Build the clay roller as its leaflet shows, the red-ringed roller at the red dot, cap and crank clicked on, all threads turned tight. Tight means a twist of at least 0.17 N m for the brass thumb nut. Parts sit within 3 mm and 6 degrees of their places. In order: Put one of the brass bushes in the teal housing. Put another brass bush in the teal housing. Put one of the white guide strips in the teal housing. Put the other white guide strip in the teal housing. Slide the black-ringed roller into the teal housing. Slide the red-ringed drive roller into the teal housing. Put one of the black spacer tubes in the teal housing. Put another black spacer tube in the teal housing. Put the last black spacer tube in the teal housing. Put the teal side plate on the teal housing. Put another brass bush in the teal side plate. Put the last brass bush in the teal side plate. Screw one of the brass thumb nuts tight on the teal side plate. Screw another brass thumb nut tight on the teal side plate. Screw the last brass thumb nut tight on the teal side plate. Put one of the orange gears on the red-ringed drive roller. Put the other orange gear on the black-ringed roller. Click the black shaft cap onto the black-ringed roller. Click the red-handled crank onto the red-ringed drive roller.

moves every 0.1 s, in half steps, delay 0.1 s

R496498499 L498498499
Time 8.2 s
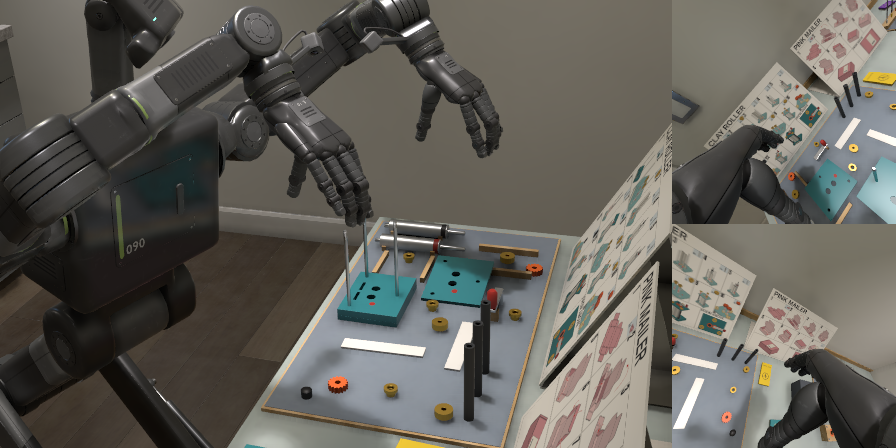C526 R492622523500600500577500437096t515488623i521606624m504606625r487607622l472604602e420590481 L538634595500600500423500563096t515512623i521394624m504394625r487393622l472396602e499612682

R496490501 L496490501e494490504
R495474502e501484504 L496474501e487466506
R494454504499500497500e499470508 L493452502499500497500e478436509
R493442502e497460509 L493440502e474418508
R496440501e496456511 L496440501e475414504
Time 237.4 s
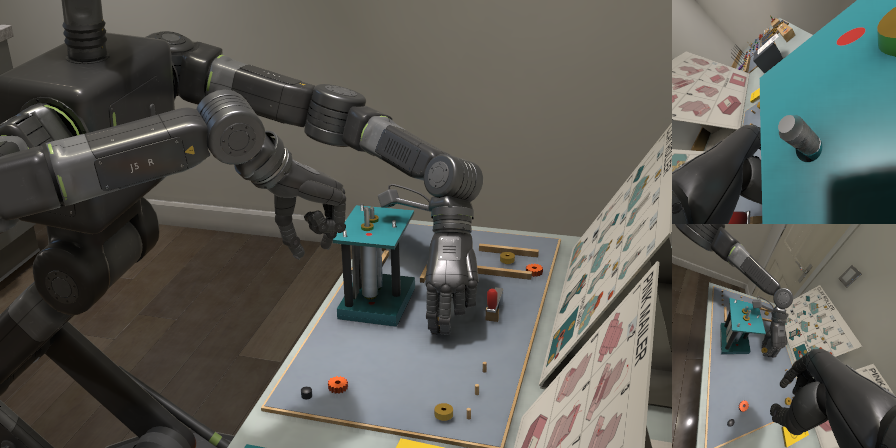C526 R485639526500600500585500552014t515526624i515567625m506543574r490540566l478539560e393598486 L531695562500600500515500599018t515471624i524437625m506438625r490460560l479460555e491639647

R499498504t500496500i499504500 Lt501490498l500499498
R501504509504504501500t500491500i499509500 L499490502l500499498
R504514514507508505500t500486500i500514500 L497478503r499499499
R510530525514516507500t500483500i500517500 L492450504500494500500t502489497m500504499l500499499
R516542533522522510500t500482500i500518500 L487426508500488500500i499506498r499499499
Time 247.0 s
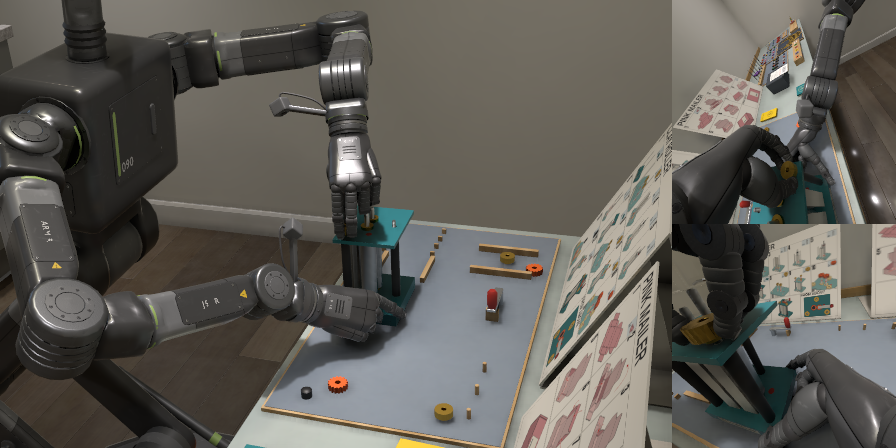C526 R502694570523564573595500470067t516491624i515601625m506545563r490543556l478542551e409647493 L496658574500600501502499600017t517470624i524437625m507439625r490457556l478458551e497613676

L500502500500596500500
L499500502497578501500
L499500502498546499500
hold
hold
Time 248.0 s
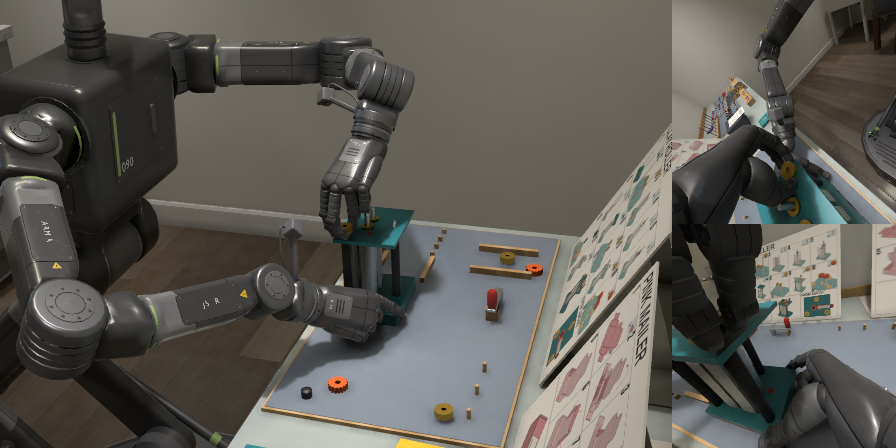C526 R503694570523564573595500470067t516491624i516601625m506545563r490543556l478542551e409647493 L496658574500600499555500583018t516471625i524437626m507439625r490457556l478458551e497621667

L499504504500422500500t501502500i500498500m500498500e501460553
L498500506500402500500t501502500i500497500m500497500
L496498505500402500500t501503500i500497500m500497500
L495498502500402500500e497462514
L496498501498400499500t501503500m500499500e501504492
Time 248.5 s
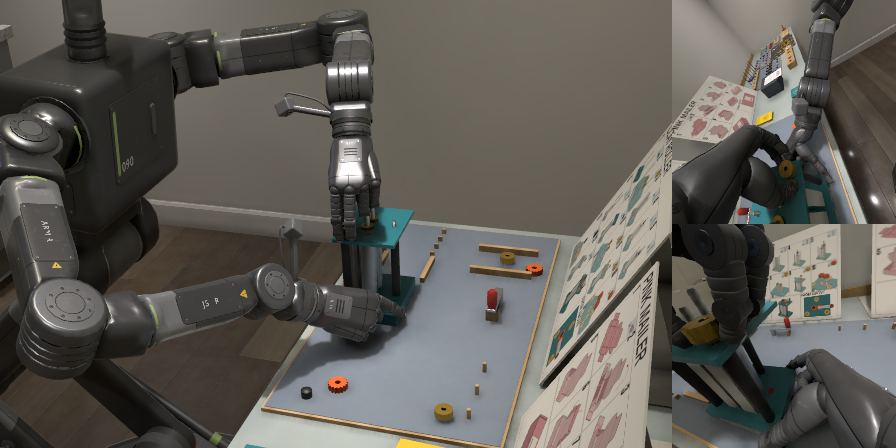C526 R503694570523564573595500470067t516491624i516601625m506545563r490543556l478542551e409647493 L495658574500600501494499600025t516474625i524433626m507435625r490457556l478458551e497613676

L497498501498394499500t500501500m500498500r500501502l500501501e503528467
L498498499498386499500
L498498499500380500500t499498500i499502500m500501501r500502507l501502506
L498496499500376500500t499494500i499506500m500504501r500502509l501502508
L497498501500374500500t499494500m500505500e482478388
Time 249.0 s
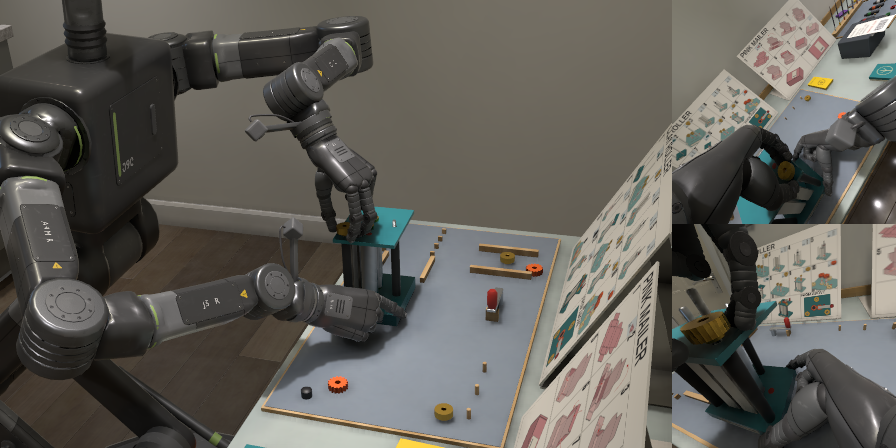C526 R503694570523564573595500470067t516491624i516601625m506545563r490543556l478542551e409647493 L495658574499600500419500558027t516475625i525432626m507434626r490459560l478460555e497613668

L499498504501410498500t499494500i500506500m500504500
L497498503501458498500t500497499i500502499m500502499e489480458
Rt499527503i500476503 L499498504502524501500t501492498i499503499m499505498r500500498l500500498
L501498504502574501500t502487496i499505498m499507497r500500497l501500497
L501498504500606500500t502487496i499506498e515514592
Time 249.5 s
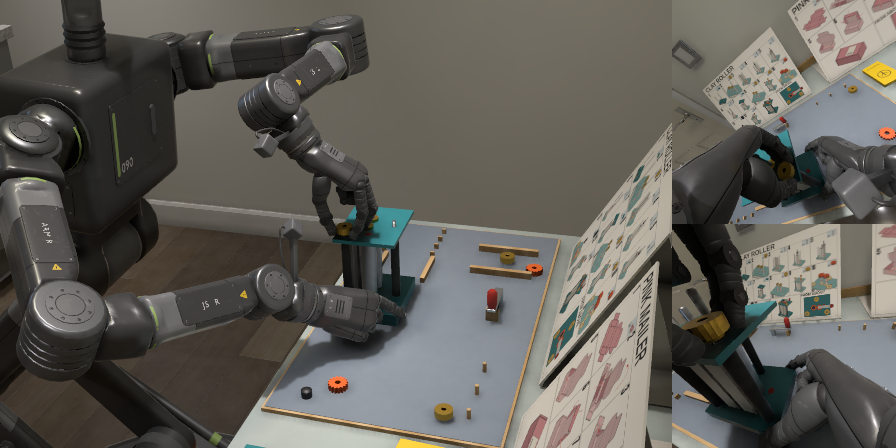C526 R502694570523564573595500470067t516491624i516601625m506545563r490543556l478542551e409647494 L495658574500600500403500524019t515471625i524437626m506437626r490460565l479461559e495610654

L501498504500616500500t501487496i499507498m500507497r500500497l501499497
L501498503499614502500i499507498r500500497
L501498503499610502500t498488497l500500498e502522566
L501498503497606501500r500500497l500500498
L501498503498606499500
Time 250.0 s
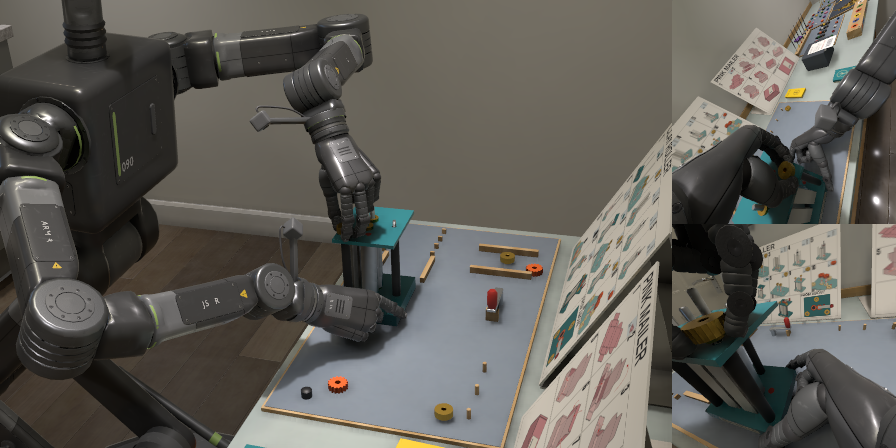C526 R503694570523564573595500469067t516491624i516601625m506545563r490543556l478542551e409647494 L495658574500600501458499591017t518470624i524437625m506438625r490460561l479460555e497614673

L502498501498604499500r500499497l500499498
L502498501500604500500
L503498499499600502500t498491497i499506498m500505498l500500499
L500498500497576501500t499497499i500502499m500502499r500501500
L500496500497538501500t500501500i500499500m500499500r500501501l500501501
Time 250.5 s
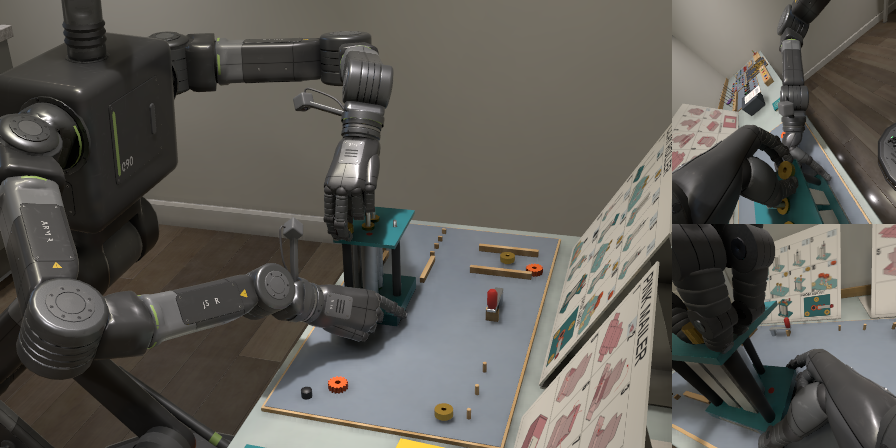C526 R503694570524565573595500469067t516492624i516602625m506545563r490543556l478542551e409647494 L495658574500600501537499593018t517470624i524437625m506438625r490459558l478460553e497621672

L499498502498480499500t500501500i500499500m500498500
L499498502500432500500t499502500i500498500m500498500r500500501e501472540
L499498504500404500500t499502500i500497500m500497500
L496498505499400502500t500503500i500497500m500497500
L495498502497398501500i500497500e500498506
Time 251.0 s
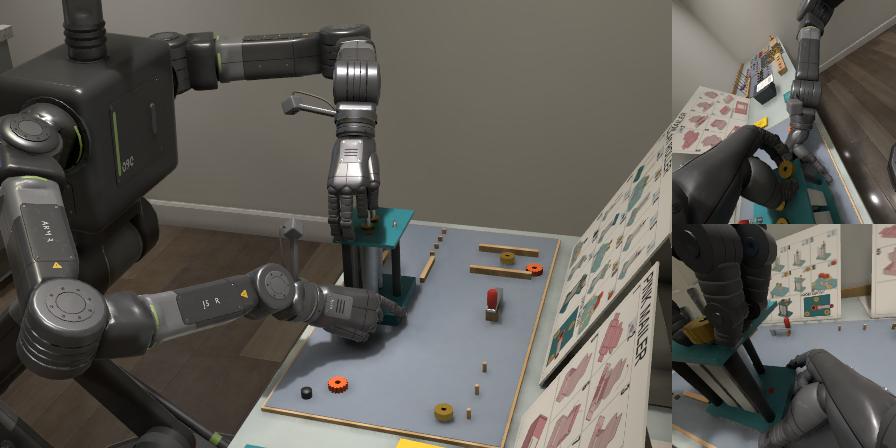C526 R503694570523565573595500470067t515492624i516602625m506545563r490543556l478542551e409647493 L496658574501600501504499600023t517473624i524434625m506434625r490460559l478460554e497618675

L496498501498394499500i500499500e501522479
L496498499498386499500i500499500
L498498499500380500500
L498498499500376500500t498496500i499504500m500503500r500500507l501501506
L497498501500376500500t498495500i499505500m500505500e489482399
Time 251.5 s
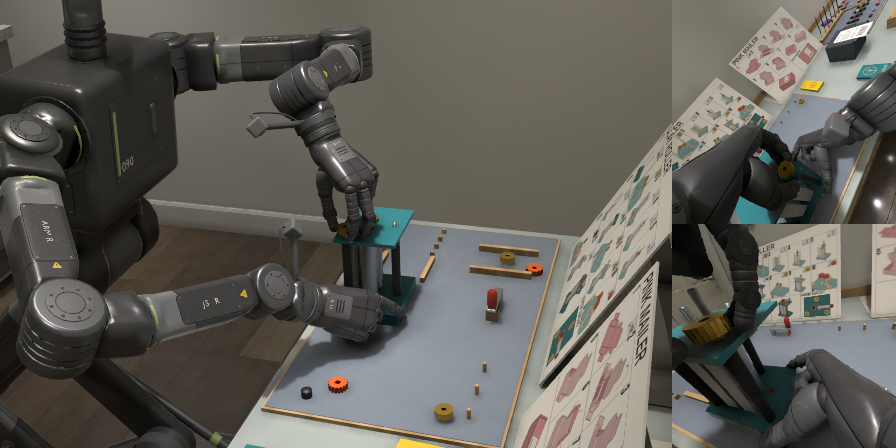C526 R503694570523564573595500470067t515492624i516602625m506545563r490543556l478542551e409647493 L495658574500600500425500567027t517475624i525432626m506433625r490460559l478460554e497618669

L499498502501386498500t498495500i499506500e483464403
L497498501501432498500t499495500i500504500m499500500
L497498503503486499500t501497499i500501499m500502499
L499498504502548501500t502492498i499503499m500505498r500500498l500499498
L501498504501588503500t503488496i499506498m500508497r500500497l501500497
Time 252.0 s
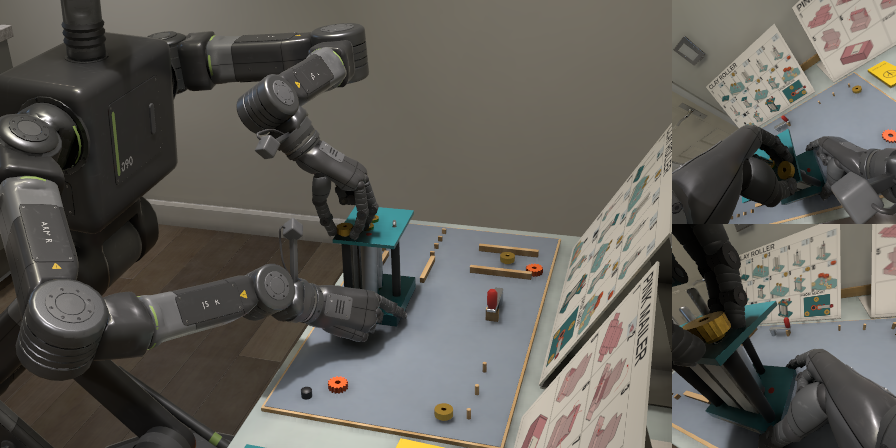C526 R502694570523564573595500470067t515492624i516602625m506545563r490543556l478542551e409647494 L495658574500600500401500517020t515470625i524436625m506435625r490460566l479461560e495613653

L502498505499612502500t501491497i499506498m500506498l501500497
L501498504498614499500t500490497r500500497l501500497
L499498502498614499500t499489497i499506498r500500497
L499498502500612500500l500500498
L500498500499610502500t498489497r500500497l500500498
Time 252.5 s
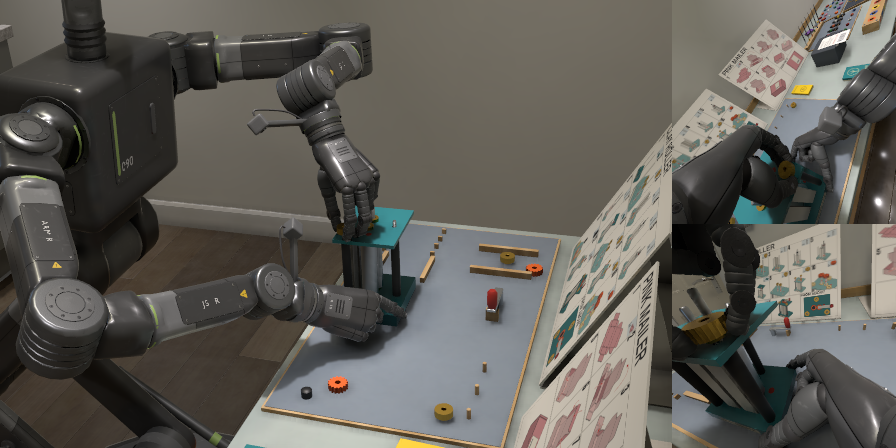C526 R503694570523564573595500469067t515492624i516602625m506545563r490543556l478542551e409647494 L495659574500600501442500582018t517470624i524436625m506437625r491460562l479461555e497617672

L500498500499608502500l500500498
L502496501497606501500
L500498500497606501500t499490497r500500498l500500499
L500496500497586501500t499495499i500503499m500502499r500500499
L500496500498556499500t500501500i500499500m500499500r500500501l500500501
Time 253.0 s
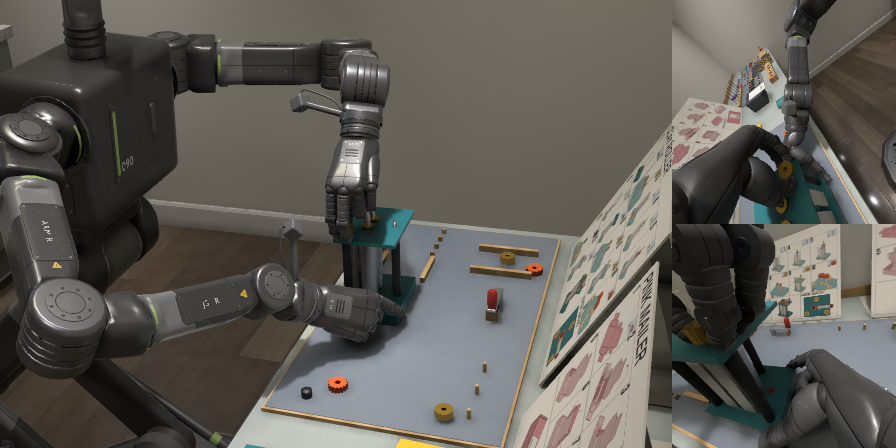C526 R503694570523565573595500469067t515492624i516602625m506545563r490543556l478542551e409647494 L495659574500600500532500595018t517470624i524437625m506437625r491460558l479461553e497623673

L499498502500502500500
L499498504501448498500t500501500i500498500m500498500e502480530
L499498504501410498500t500502500i500498500m500498500
L497498503500398500500i500498500m500498500
L495498502498398499500e500490513
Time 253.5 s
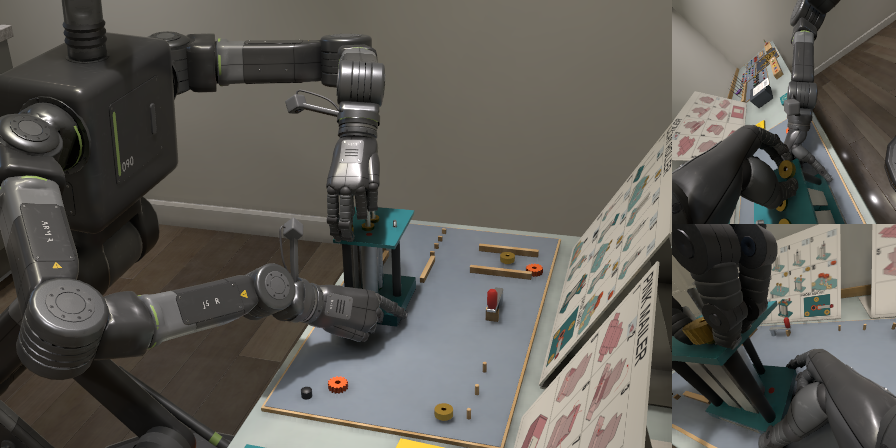C526 R503694570523565573595500470067t515492624i516602625m506545563r490543556l478542551e409647493 L496658574501600501510499599023t517472624i524434625m506434625r491460560l479461554e497622674

L495498502500392500500m500499500e500520487
L496498501498384499500t499501500m500499500r500500502l500500502
L498498499498378499500m500499500
L498498499500376500500t498498500i500502500m500502500r499500506l500500505e496474414
L497498501500376500500t499495500i500504500m500505500e489466397
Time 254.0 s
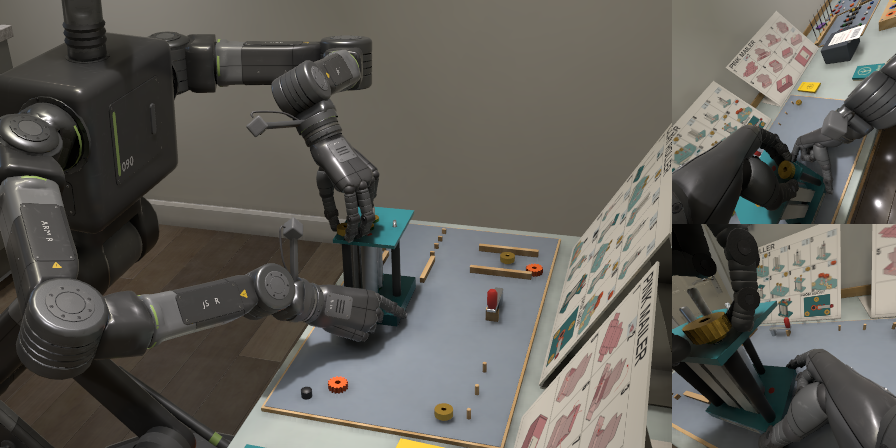C526 R503694570523564573595500470067t515492624i516602625m506545563r490543556l478542551e409647493 L495659574500600500435500576025t516474624i524433625m506433625r491460561l479461555e497622670

L497498501500380500500i500504500e484464395
L497496501501422498500t500495500i500504500m500504500
L497498503503474499500t501496499i499500500m500501499
L500498506502538501500t502492498i499502499m500504498r500499498l500500498
L500500506502584501500t502489496i499503498m499505497r500500497l501500497
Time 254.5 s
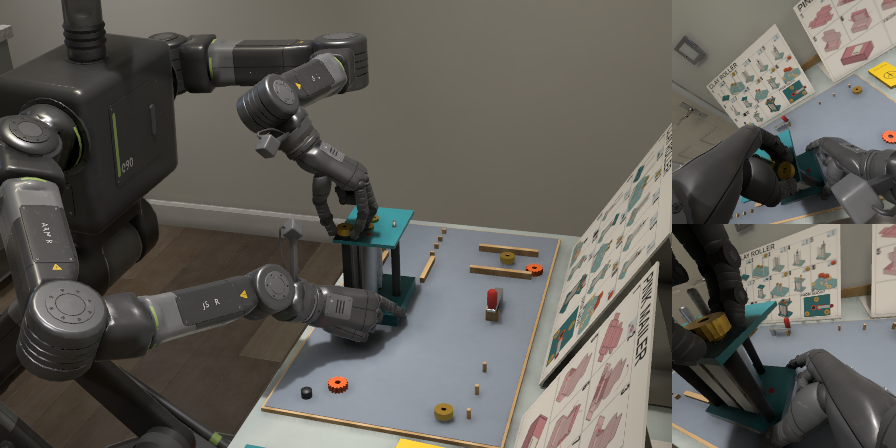C526 R503694570523564573595500470067t515492624i516602625m506545563r490543556l478542551e409647493 L495658574500600500401500516019t515470625i524436625m507435626r490460566l478461559e495616653

L502498505500610500500t501492498i499504499e513510596
L501498503500618500500t499491497r500500497l501499497
L501496503500618500500t498490497i499505499r500500497
L501498503500614500500t498489497m500505499l501499498
L501498503499610502500r500499497l500500498
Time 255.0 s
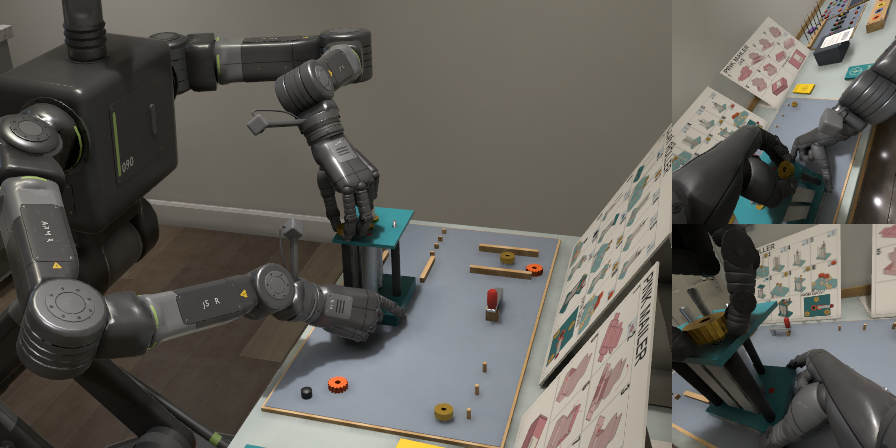C526 R503694570523564573595500470067t515492624i516602625m506545563r490543556l478542551e409647493 L495658574500600501448499585018t517469624i523436625m506436625r490460561l479460555e497619671

L502498501497606501500l500500498
L502498501497604501500m500505498r500499497l500500498
L503498499497608501500
Rt501526503 L501496498497598501500
L501496498497564501500t497490497r500499499l500499499
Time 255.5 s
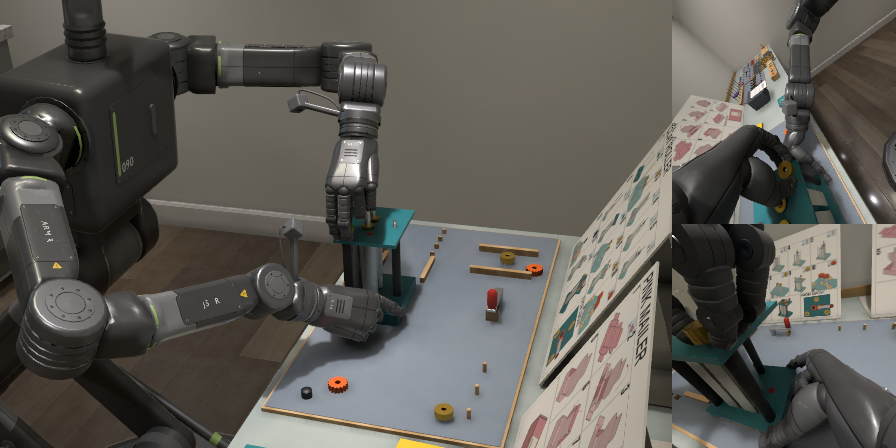C526 R503694570523565573595500469067t515492624i516602625m506545563r490543556l478542551e409647493 L495659574500600501530499595018t516470624i523436625m506437625r490459558l479460552e497625673

hold
L497496501500506500500
Lr500499499l500499499
Lt497490497i500504499
L500496500500496500500t499496499i500502499m500502499
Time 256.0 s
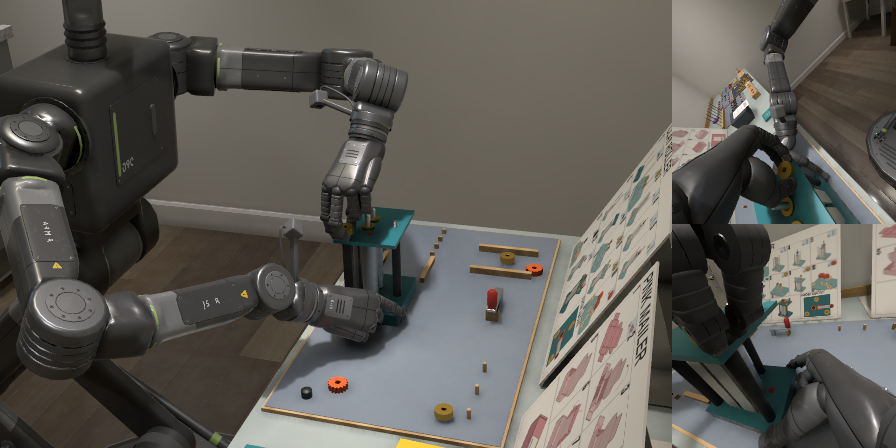C526 R503694570523565573595500470067t515492624i516602625m506545563r490543556l478542551e409647493 L495658574500600500548500588018t515470624i523436625m506437625r490458557l478459551e497627668

L499496502500490500500t501500500i500499500m500500499r500501501l500501501
L499498502500462500500t501501500m500499500e502486526
L499498504500428500500t500501500i500498500m500498500
L499498504498404499500t500502500i500497500m500497500
L496498505498398499500m500498500e501476528
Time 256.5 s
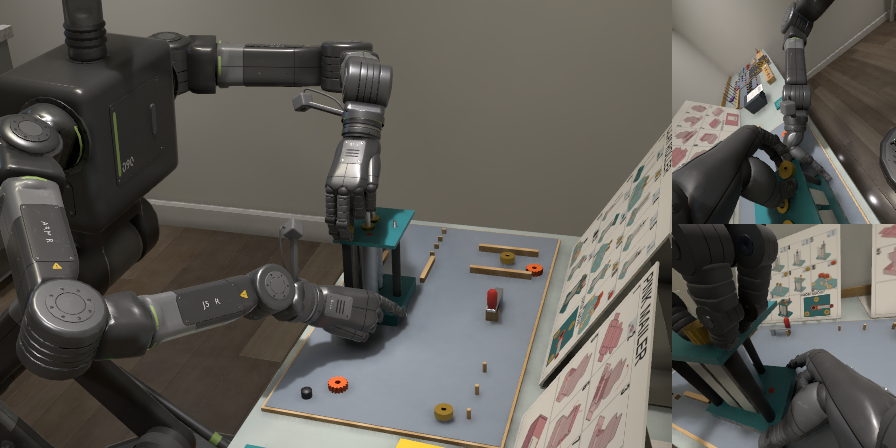C526 R503694570523564573595500470067t516492624i516602625m506545563r490543556l478542551e409647493 L496658574500600501519499598022t516472624i524434625m506435625r490459557l478459552e497624672

L495498502498396499500
L496498501500390500500t500501500i499500500m500499500r500500501l501500501
L496498501500388500500i500501500
L498498499500384500500r500500502l501501502
L497498501498382499500t499497500i501502500m501502500r500501508l501502507
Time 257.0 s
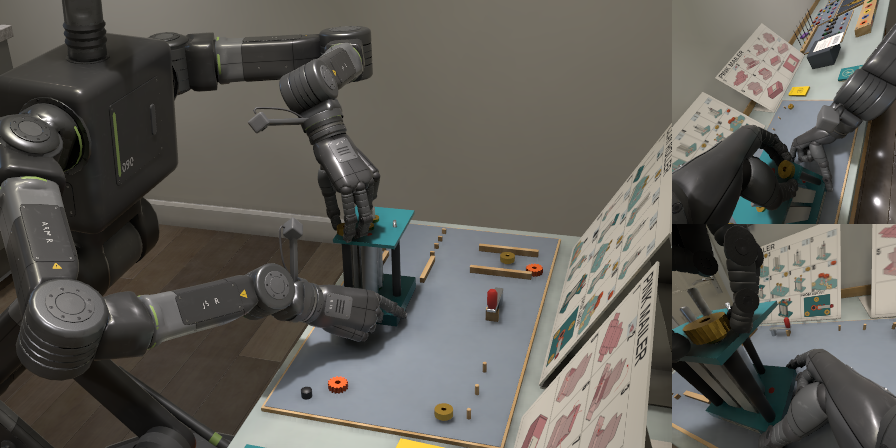C526 R503694570523564573595500470067t516492624i516602625m506545563r490543556l478542551e409647493 L495658574500600501438499579025t516473624i523433625m506433625r490459558l478459553e497619672

L498498499500380500500t499495500i500504500m501504500
L497496501500390500500e483468403
L497498501501434498500t500499500i500504500m500504500
L499498504501486498500t501497499i500500499m500501499
L500500506502546501500t502492498i499502499m499504498r500500498l500499499e508494543
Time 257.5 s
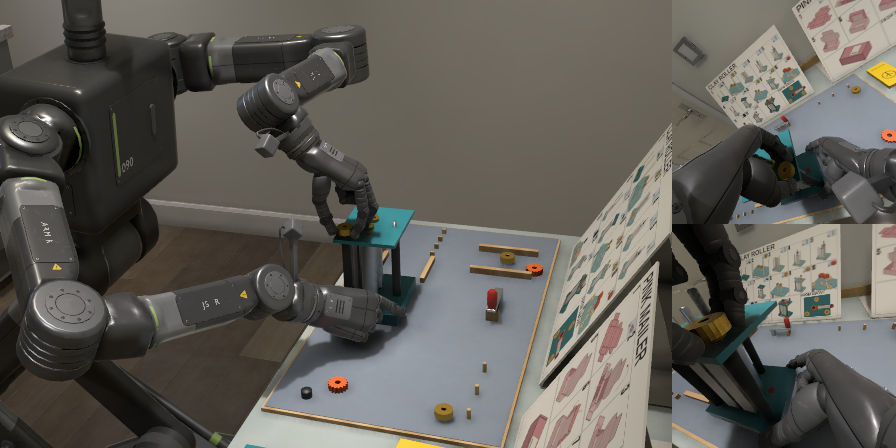C526 R502694570523564573595500470067t516492624i516602625m506545563r490543556l478542551e409647493 L495658574501600500401501514020t514471625i524436625m507435626r490460566l479461559e495613653

L500498506501588503500t502487497i499504499m499505498r500500497l500500497e514512581
L501498504502612501500t501488497i499506499m499506498l501500497
L501498503500616500500i499507498r500500497l501500497
L501498503500616500500t499489497m500506498r500500497l501499497
L502498501497612501500
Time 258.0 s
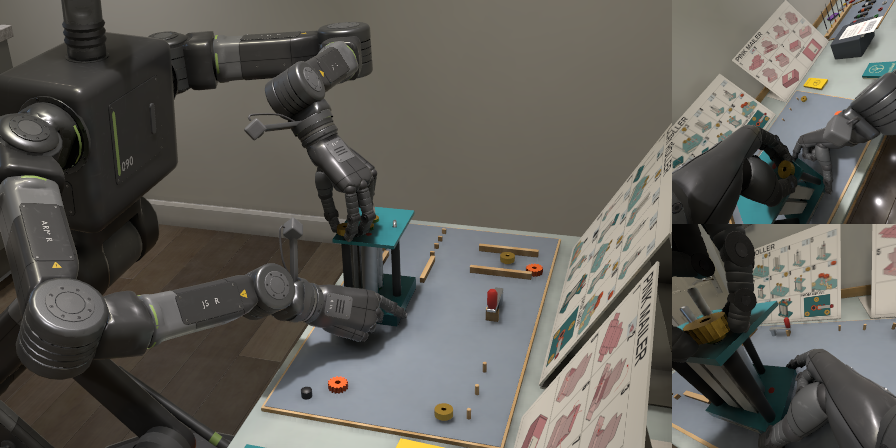C526 R503694570524565573595500470067t516492624i516602625m506545563r490543556l478542551e409647494 L495658574500600501435499576017t517468624i523436625m506436625r491460562l479461556e497616668

L502498501497612501500t498489496r500500497l500500498
L502498501497608501500l500500498
L502498501497608501500r499499497
L501498498497604501500t498489497m500505499r499500498
L501496498497586501500t499495499i500503500m500502500r500500499
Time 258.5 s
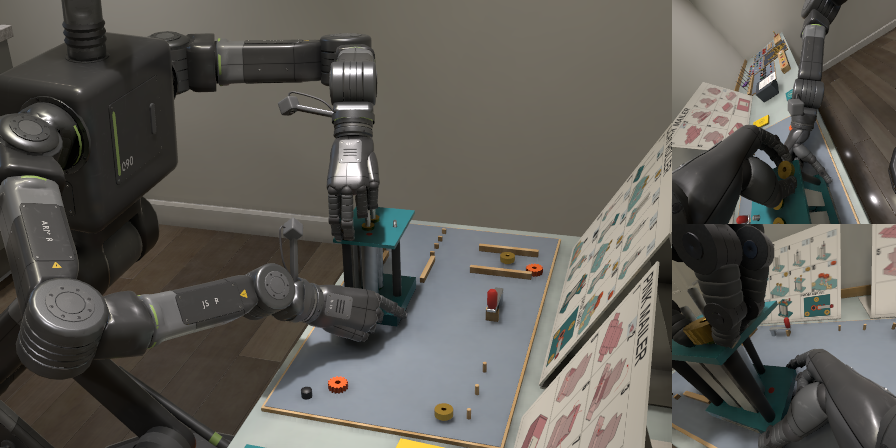C526 R503694570524565573595500469067t516492624i516602625m506545563r490543556l478542551e409647494 L495659574500600501517499598018t516469624i523436625m506436625r490459558l479460553e497622674

L498496499498554499500t500499500i500499500m500499500r501500501l500500501
L497498501500502500500t500501500
L499498502500448500500i500498500m500498500r500500501e502482530
L499498504500412500500t500501500i500498500m500497500
L497498503500398500500i500498500m500498500
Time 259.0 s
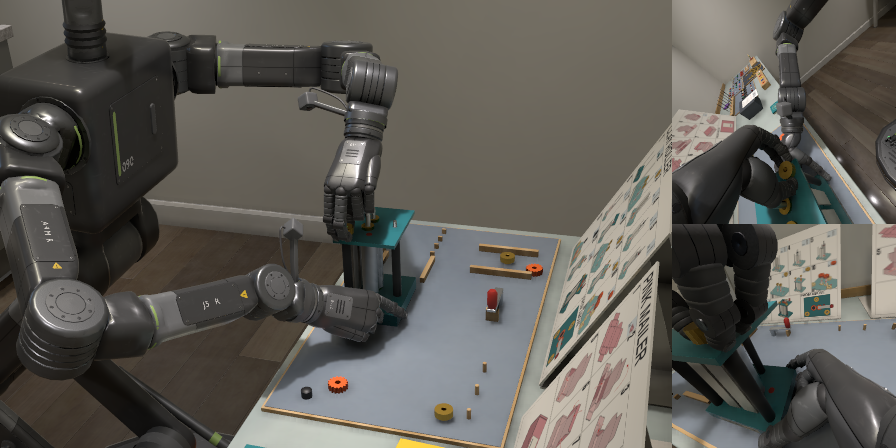C526 R503694570523564573595500470067t516492624i516602625m506545563r490543556l478542551e409647493 L496658574500600500527499596022t516471624i523434625m506435625r491460559l479460553e497624671

L495498502500396500500e500490513
L495498502498390499500e499520485
L496498501498382499500t500502500i500501500r500500502l500500501
L497498501498378499500
L498498499500376500500t499498500m501501500r499500507l500501506e497476416
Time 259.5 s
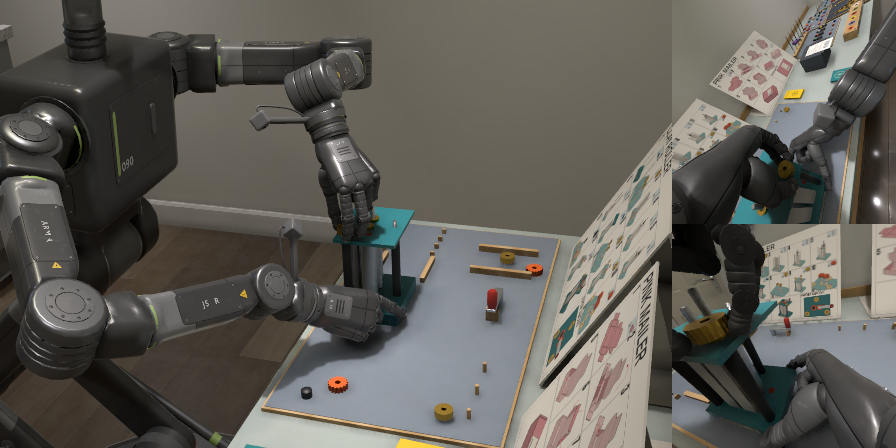C526 R503694570524564573595500470067t516492624i516602625m506545563r490543556l478542551e409647494 L495658574500600500444500583024t516472624i523433625m506433625r491460560l479460554e497623673

L498498499500376500500t499495500i500504500m501504500e490468399
Rt499526503 L497496501501380498500e484466395
L499496502501422498500i500504500m500499500
L499498504503472499500t501496499i500500499m499501499
L501498504502536501500t502492498i499502499m499504498r500500498l501499498
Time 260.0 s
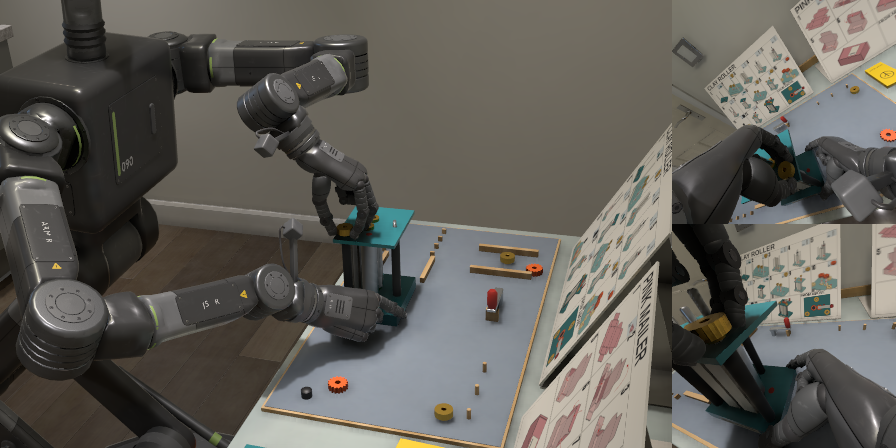C526 R503694570523564573595500470067t516492624i516602625m506545563r490543556l478542551e409647494 L495658574500600500401501514020t514470625i524436625m507434625r490460566l478461559e495617653

L500498506502582501500t502487496i499504499m500506498r500500497e513502572
L501498504500608500500i499506498m500506498l501500497
L501498504500614500500t500488496i499507498r500500497l501500497
L501498503499614502500t499488496r500500497
L501498503499614502500l500500498
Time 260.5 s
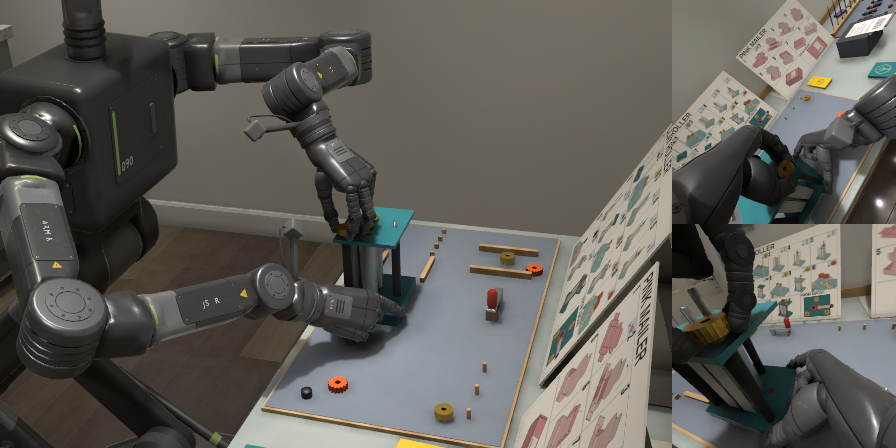C526 R503694570523565573595500469067t515492624i516602625m506545563r490543556l478542551e409647494 L495659574500600501432499574018t517468624i523435625m506436625r490460562l479461556e497619667

L502498501497612501500r500500497l500500498
L500498500497608501500
L500498500497608501500t499488497m500505499r500499497l500499498
L501498498500610500500
L501496498497592501500t499494498i500503499m500502499r500500499l500500499
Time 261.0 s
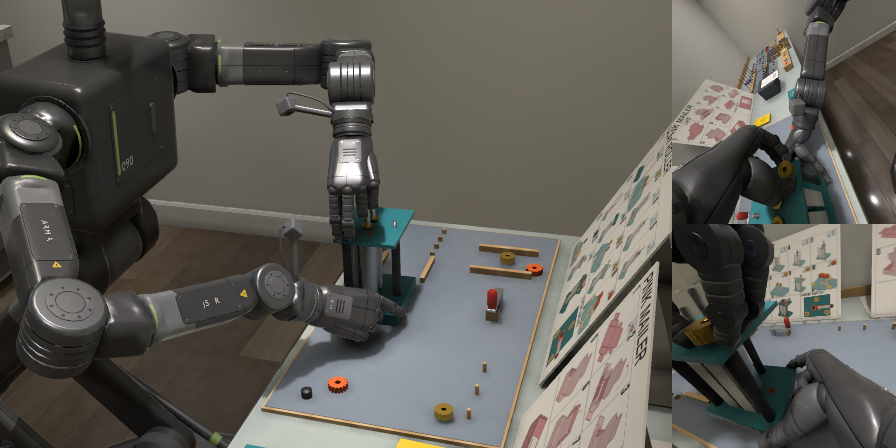C526 R503694570523565573595500469067t515492624i516602625m506545563r490543556l478542551e409647494 L495658574500600501514499599018t517469624i523436625m506436625r490459559l479460553e497624674

L498496499497560501500t500500499i500499500m500500499r500501501l500501501
L497498501498508499500t500501500m500499500e501496498
L497498501501450498500t500501500i500498500m500498500e503482528
L499498504501410498500t500501500i500498500m500497500
L496498505500396500500i500499500
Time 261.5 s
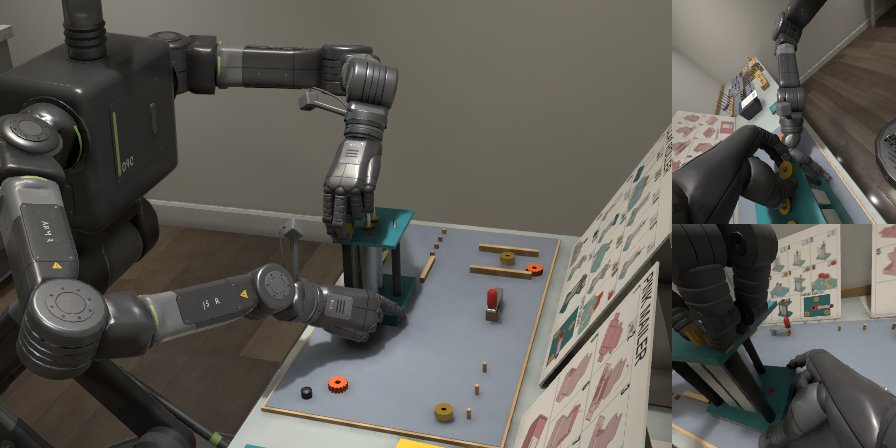C526 R503694570523564573595500470067t515492624i516602625m506545563r490543556l478542551e409647493 L496658574501600501528499596022t516471624i523434625m506435625r490460559l478461554e497625671

L497498503498398499500m500499500e500480517
L497498501497394501500t500501500r500500501l501500501
L497498501497390501500r500500502l501500502
L496498501500384500500t499502500
L497498501500382500500t498500501m500500501r500499506l500500505
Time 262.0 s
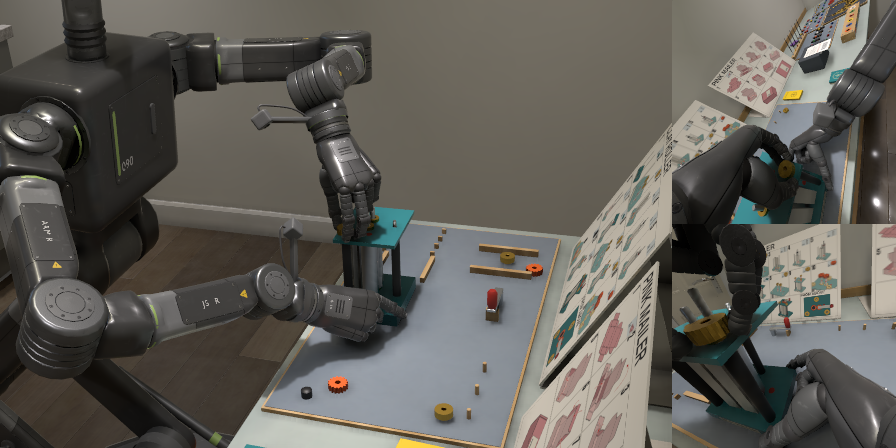C526 R503694570523564573595500470067t515492624i516602625m506545563r490543556l478542551e409647493 L495659574500600500446500584024t517472624i523433625m506433625r490460561l479461555e497621674

L498496499500378500500t498496501i500503501m500503501e492478402
L498496499500378500500t499495500m500504500e484466393
L497498501501412498500t500495499i500504500m500505500r500500501e484460418
L497498503503462499500t501495498i500501499m500501499
L501498504502524501500t502491497i500503498m500504498r500500498l500500499
